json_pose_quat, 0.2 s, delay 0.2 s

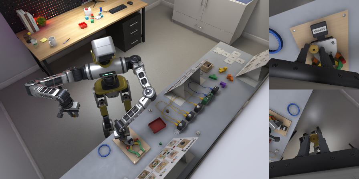R 371 -259 347, 0 0 -100, -27 -96 0, 25. L 478 9 53, 0 -1 -100, -1 100 -1, 33. Base. Camera 1029 25 1303, -62 11 -78, 24 97 -5
{"right": {"position": [0.371, -0.259, 0.347], "rotation": [0.000, -0.991, 0.135, 0.000], "gripper": 0.025}, "left": {"position": [0.478, 0.009, 0.053], "rotation": [0.001, 0.006, -1.000, 0.003], "gripper": 0.033}, "base": [0.000, 0.000, 0.000]}

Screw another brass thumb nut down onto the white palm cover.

{"right": {"gripper": 0.000}, "left": {"position": [0.478, 0.009, 0.054], "rotation": [0.000, 0.451, -0.893, -0.001]}}
